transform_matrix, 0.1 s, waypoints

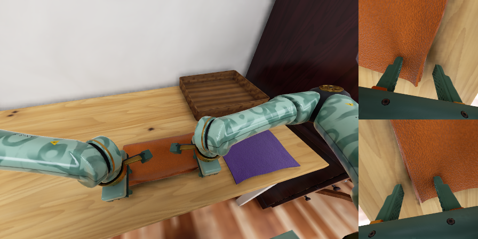R 382 -136 807, 14 1 -99, 99 -2 14, 52. L 386 102 806, 15 -1 -99, -99 3 -15, 52. Base. Head -14 46. Camera 206 -20 1238, 68 -17 -72, -25 -97 0
right matrix: 0.023 0.990 0.140 0.382 1.000 -0.024 0.008 -0.136 0.011 0.139 -0.990 0.807; gripper: 0.052
left matrix: -0.027 -0.988 0.149 0.386 -1.000 0.025 -0.012 0.102 0.008 -0.149 -0.989 0.806; gripper: 0.052
base: 0.000 0.000 0.000
head: -0.250 0.799

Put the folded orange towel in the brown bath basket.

right matrix: 0.021 0.992 0.128 0.383 1.000 -0.023 0.013 -0.136 0.016 0.128 -0.992 0.799
left matrix: -0.027 -0.990 0.137 0.386 -1.000 0.025 -0.014 0.102 0.010 -0.137 -0.991 0.798
head: -0.248 0.799
